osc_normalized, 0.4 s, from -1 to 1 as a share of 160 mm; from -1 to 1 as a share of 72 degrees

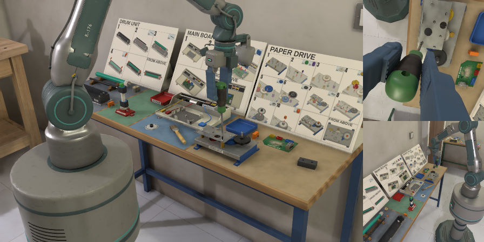R 340 -359 215, -8 4 -100, 85 -53 -9, 31. Base. Camera -819 -651 741, 83 31 -46, 32 -94 -6

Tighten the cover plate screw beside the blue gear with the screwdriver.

[0.000, -0.014, 0.000, 0.002, -0.004, -0.082, 0.60, 0.000, 0.000, 0.000]
